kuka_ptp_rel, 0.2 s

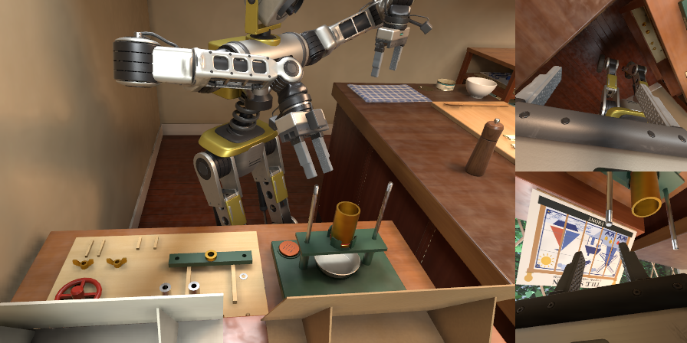R joints 131 63 -122 131 -115 74 67, 456 -263 328, 65 -14 -75, 0 98 -19, 51. L joints 137 63 -103 119 -57 105 -122, 318 256 411, 0 0 -100, 0 -100 0, 110. Torso joints 430. Base. Camera 775 -802 703, -57 63 -54, 72 69 5

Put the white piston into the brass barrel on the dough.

R: PTP_REL {A1 2.31, A2 5.75, A3 0.30, A4 -2.34, A5 9.29, A6 0.57, A7 -15.42}
